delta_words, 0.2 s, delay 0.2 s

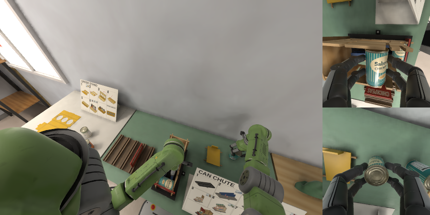R 516 791 323, 0 100 0, 99 0 -12, 37, tips 18 -26 147, 18 27 147, -18 27 147, -18 -26 146. L 60 679 220, 6 99 16, -36 17 -92, 47, tips 19 32 146, 18 -31 146, -18 -32 146, -18 31 146. Base. Camera 867, 0 73 69, 100 0 0

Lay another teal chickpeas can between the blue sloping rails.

R right 0 close 15t500514496i500481494m500480494r500518494 L down 59 away 1 tipnear 7 tipleft 3 close 15t500482495i500526492m500526492r500474492 B500500500
